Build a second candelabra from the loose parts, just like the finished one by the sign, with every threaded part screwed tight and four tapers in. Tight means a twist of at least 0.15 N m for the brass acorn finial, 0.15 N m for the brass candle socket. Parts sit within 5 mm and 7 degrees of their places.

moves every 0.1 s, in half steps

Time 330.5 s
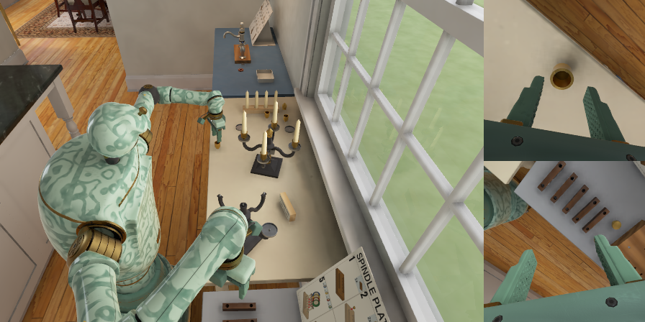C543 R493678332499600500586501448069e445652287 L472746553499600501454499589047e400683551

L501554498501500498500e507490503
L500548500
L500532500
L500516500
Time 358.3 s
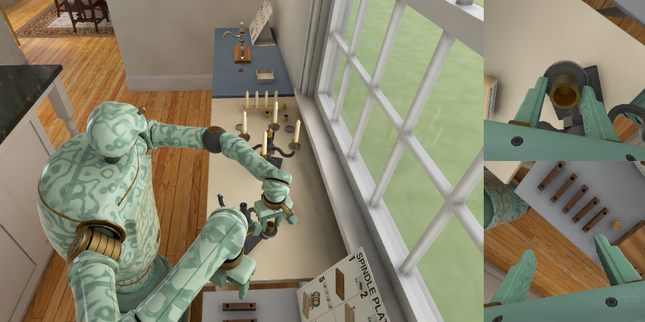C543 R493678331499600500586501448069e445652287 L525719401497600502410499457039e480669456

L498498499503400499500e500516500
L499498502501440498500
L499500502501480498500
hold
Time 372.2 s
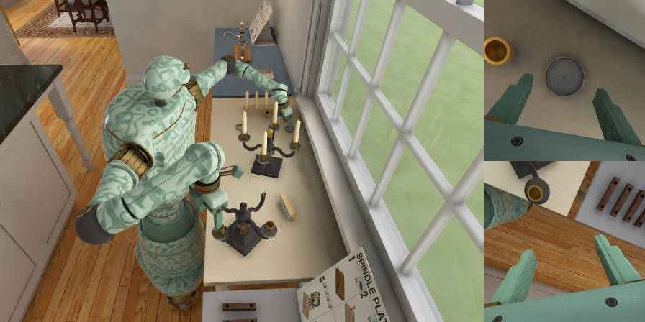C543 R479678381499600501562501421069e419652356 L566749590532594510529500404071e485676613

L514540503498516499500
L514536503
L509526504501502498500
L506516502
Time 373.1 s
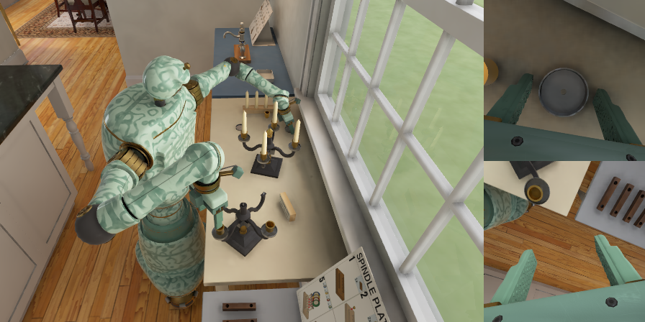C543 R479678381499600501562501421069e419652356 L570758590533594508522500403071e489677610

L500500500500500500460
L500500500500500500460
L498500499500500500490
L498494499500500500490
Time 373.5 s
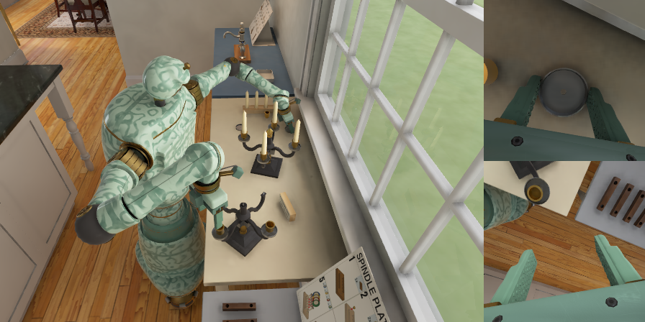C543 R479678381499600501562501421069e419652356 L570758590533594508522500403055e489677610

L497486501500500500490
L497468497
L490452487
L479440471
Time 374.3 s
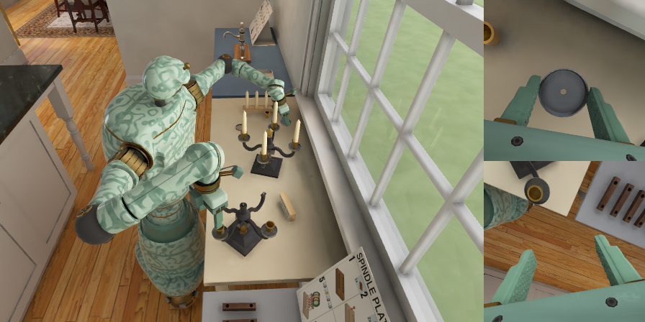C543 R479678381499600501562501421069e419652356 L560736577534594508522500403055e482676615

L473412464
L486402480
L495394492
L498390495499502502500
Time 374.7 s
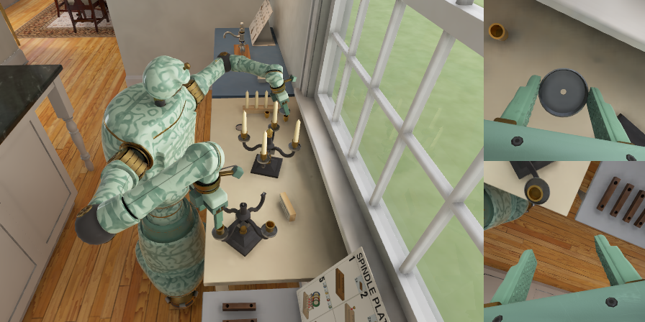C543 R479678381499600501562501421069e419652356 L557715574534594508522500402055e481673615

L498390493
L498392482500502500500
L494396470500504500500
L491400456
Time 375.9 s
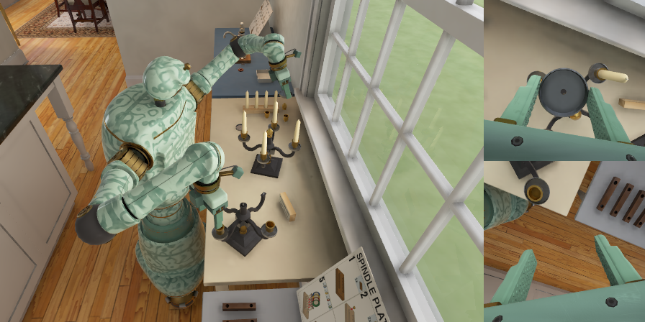C543 R479678381499600501562501421069e419652356 L549670532533594505516500401055e499644592

L479492393498504499500
L477496393498504499500
L478500391497504501500
L480500391
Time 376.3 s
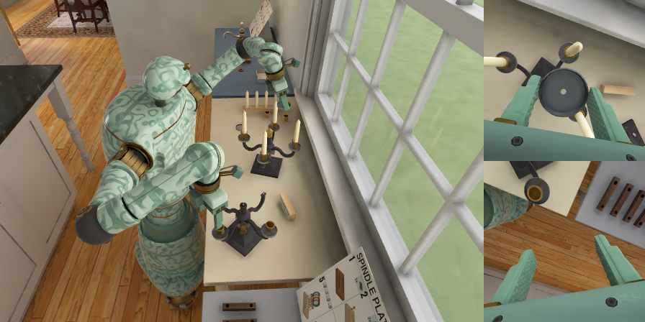C543 R479678381499600500562501421069e419652356 L544670509533594504514500401055e507639576

L480500391497504501500
L480500391
L479502393498504499500e521496407
L479506393
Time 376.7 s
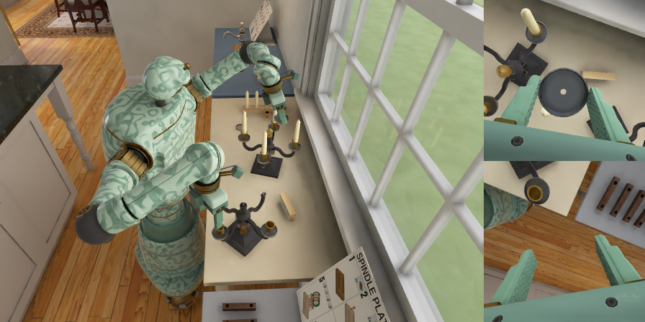C543 R479678381499600500562501421069e419652356 L539670486532595503512499401055e511636557

L482510392498504499500
L481516394
L480524396498504499500
L481536398
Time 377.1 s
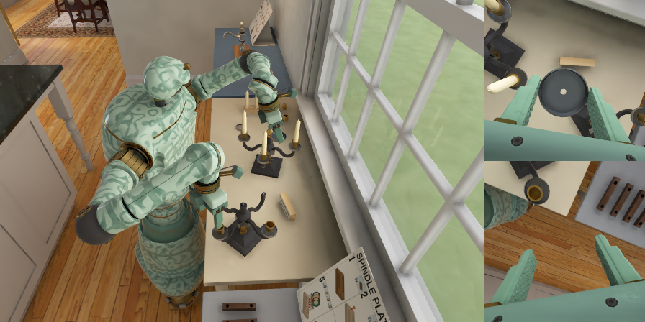C543 R479678381499600501562501421069e419652356 L535675463532595503510499400055e512636536

L483548405496504499500
L485562417e506546429
L488574431498504499500
L492588448
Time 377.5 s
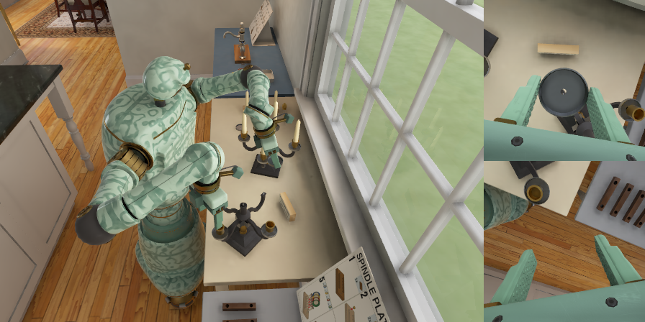C543 R479678381499600501562501421069e419652356 L531689446532595501508499400055e512644519

L496598466498502499500
L498600484
L500596494
L499580497497502501500e517556500
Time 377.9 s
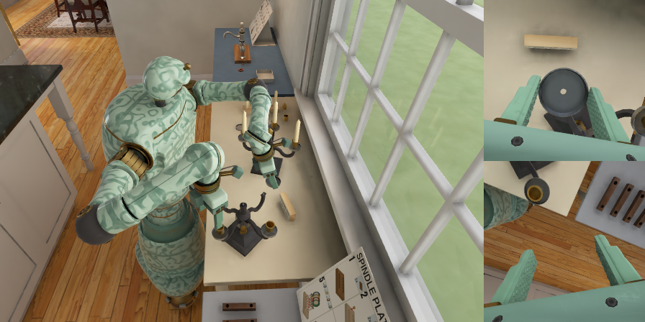C543 R479678381499600501562501421069e419652356 L531709443532595500507498400055e515656515

L500556500e512540502
L499530502e506524500
hold
hold
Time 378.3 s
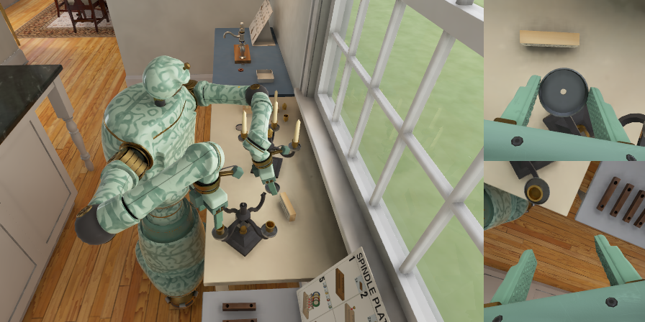C543 R479678381499600501562501421069e419652356 L531715443532595499506497400055e517662516

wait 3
L501500503
hold
hold
L497498501
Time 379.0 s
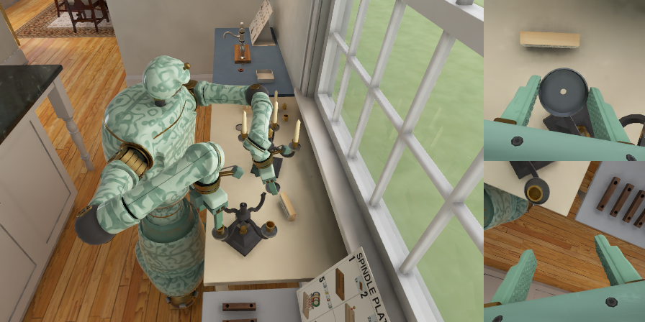C543 R479678381499600501562501421069e419652356 L531715443532595499506497400055e517662516

hold
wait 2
L497500501
L493500502
L489502500
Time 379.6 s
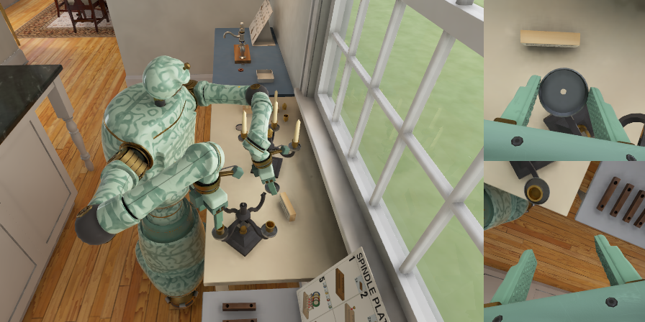C543 R479678381499600501562501421069e419652356 L530715443532595499506497400055e517662516

L489502500
L489502500
L487502501
L487502501
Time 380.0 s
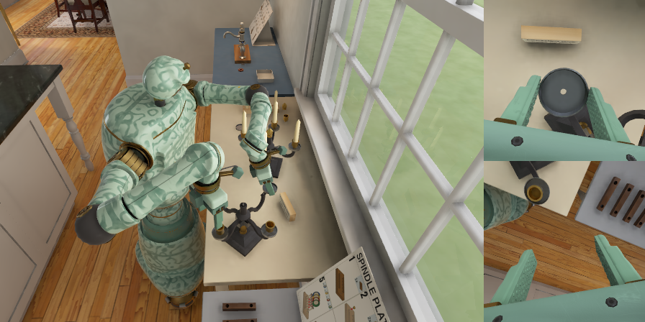C543 R479678381499600501562501421069e419652356 L528716443532595499506497400055e517663516

L487502499
L489504500
L489504500
L487502501
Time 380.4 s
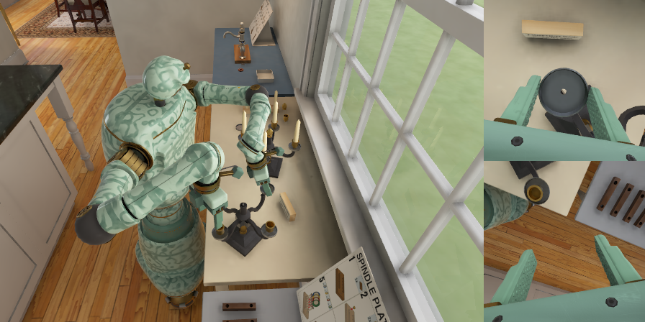C543 R479678381499600501562501421069e419652356 L526717443532595499506497400055e517663516

L487502501
L489502500
L492506499
L494508500
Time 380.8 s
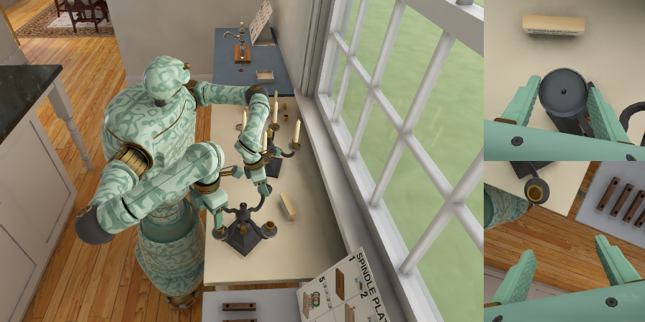C543 R479678381499600501562501421069e419652356 L524718443532595499506497400055e517663515

L496508500
L497510501
L500510500
L500510500
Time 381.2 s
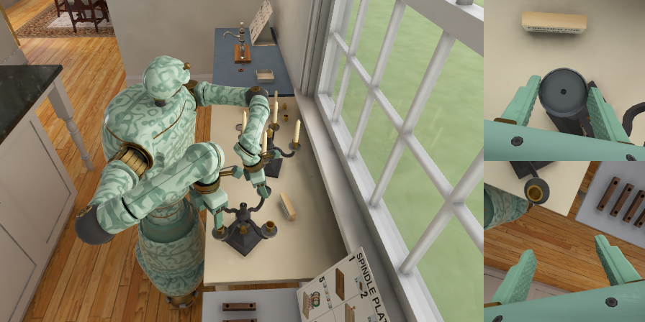C543 R479678381499600501562501421069e419652356 L523720443532595499506497400055e517665515

L500510500
L499512502
L499510502
L499508502
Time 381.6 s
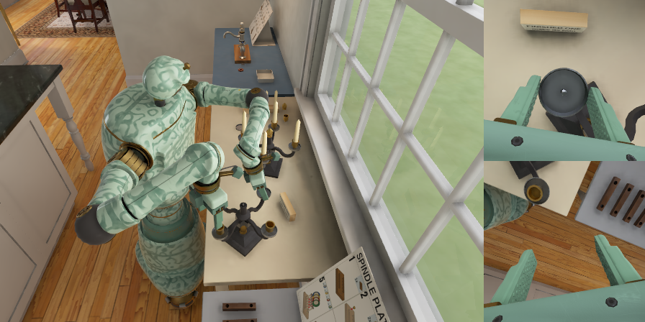C543 R479678381499600501562501421069e419652356 L523723443532595499506497400055e517666515

L500506500
L498506499
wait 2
L500500500500500500500
hold
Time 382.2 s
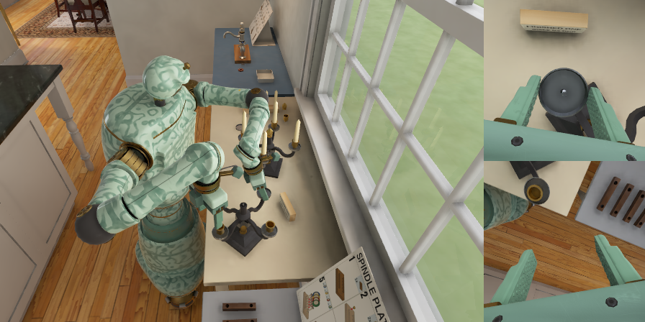C543 R479678381499600501562501421069e419652356 L523723443532595499507497400055e517666515

L500500500
hold
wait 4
L499500502500500500514
hold
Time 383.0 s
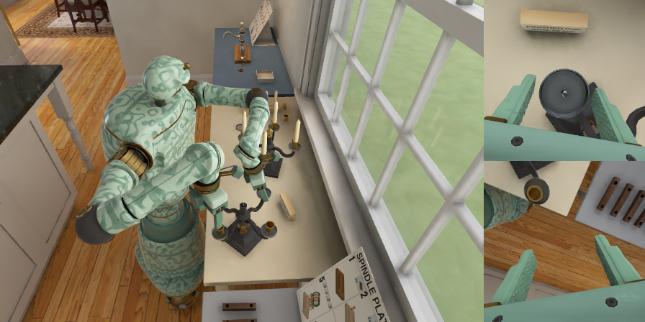C543 R479678381499600501562501421069e419652356 L523723443532595499507497400069e517666515

hold
L500498500
L498496499
L494492500
L491482501
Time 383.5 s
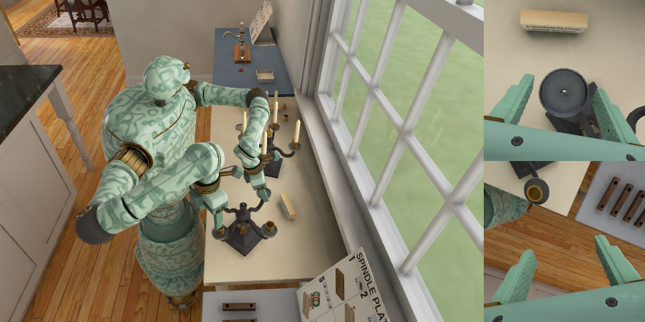C543 R479678381499600501562501421069e419652356 L523722443532595499507497400069e517666515

L489456500
L489430500
L491410501500498500500
L495400507497492501478
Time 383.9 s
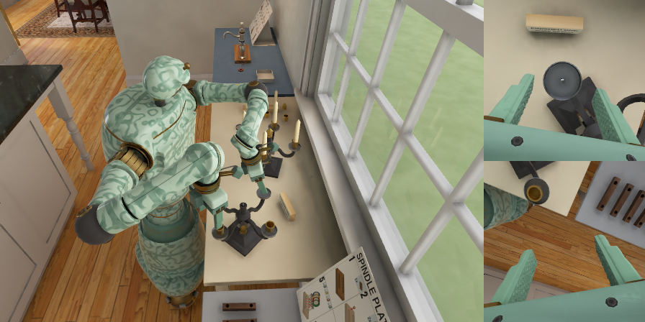C543 R479678381499600501562501421069e419652356 L521709443532595499507497400069e515657515

L501396513491478501500e487444516
L505400526487464499500e491454522
L508412542483450500500
L513426556478440502500
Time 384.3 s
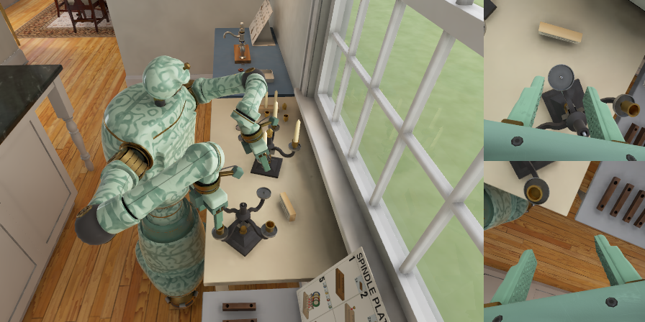C543 R479678381499600501562501421069e419652356 L522688448532595499531488406047e514646521

L516442570476434501500
L518452580476432501500
L519462584475432503500
L520468587475430503500
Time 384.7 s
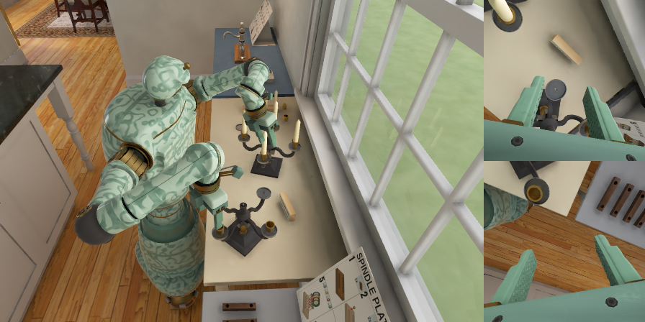C543 R479678381499600501562501421069e419652356 L526678464532595496571473435047e516643536

L521474590477430504500e509512581
L520480592477432504500
L520486593477432504500
L520490593477430504500
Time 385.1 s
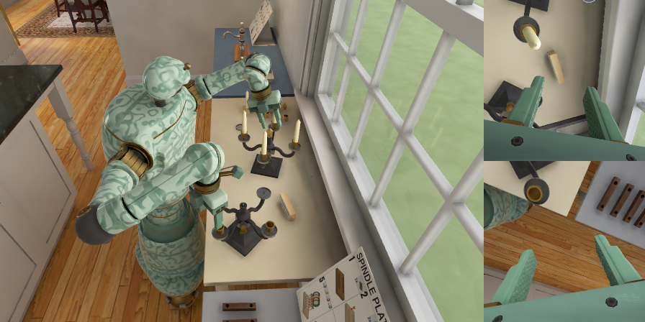C543 R479678381499600501562501421069e419652356 L530673483532595495593468483047e517646554

L520494593477430504500
L521496594477432504500e485518584
L521498594477432504500e478516584
L520498593476432506500e472516584
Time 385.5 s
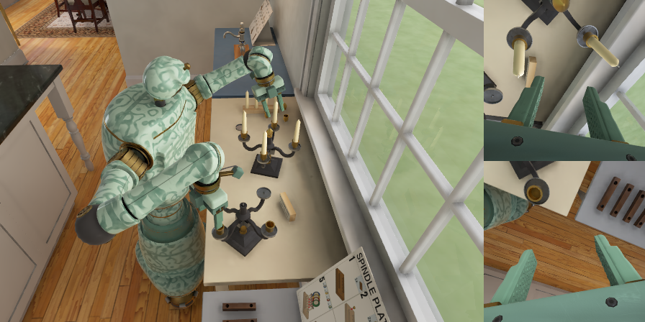C543 R479678381499600501562501421069e419652356 L535672502532595493589473536047e514650572

L519498595476432506500e467516579
L520500593476432506500e467524573
L521500594476432506500
L521500594478432507500
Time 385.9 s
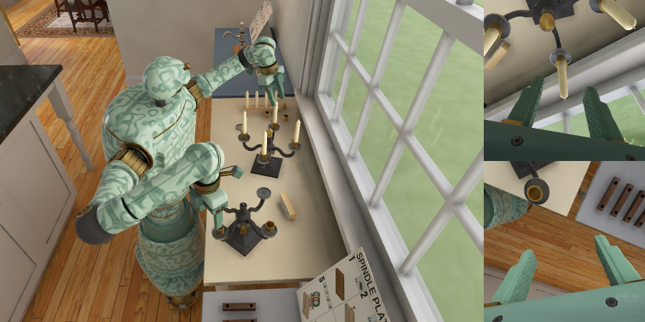C543 R479678381499600501562501421069e419652356 L540671522531595491560488579047e507656589

L520500593478432507500
L518500591478432507500
L520500592478432507500e456520552
L521500594477432508500
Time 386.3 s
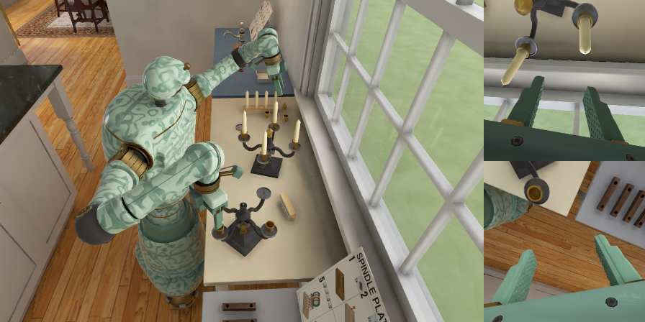C543 R479678381499600501562501421069e419652356 L544671542531595490514505599047e499661600

L520500593476432508500
L520500592476432506500
L520504592478432507500
L520508593477434508500
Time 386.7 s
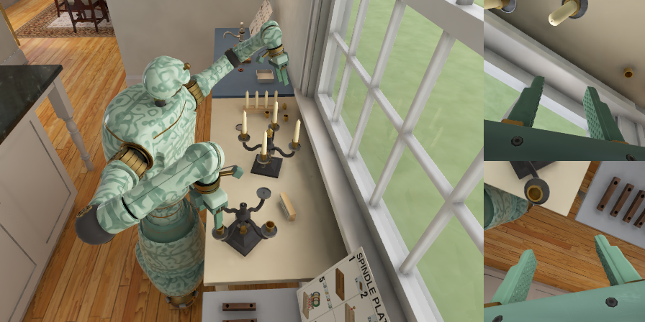C543 R479678381499600501562501421069e419652356 L549672562531594488464523591047e491665608

L520512592477434508500
L520516592477432508500
L519522589479432511500
L519526589479432511500
